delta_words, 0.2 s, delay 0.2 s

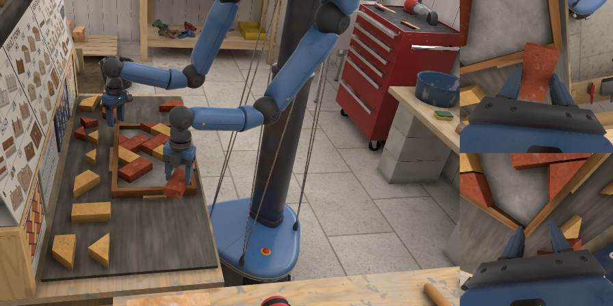R -371 886 1537, 1 100 -1, -48 0 -88, 49. L -85 861 1155, 0 100 0, 97 0 -24, 56. Base. Camera 971, 5 54 84, 100 -10 0

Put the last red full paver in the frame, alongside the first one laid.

R left 95 down 1 near 23 cw 30 tipleft 1 L left 59 up 1 away 100 cw 15 close 18 B500500500
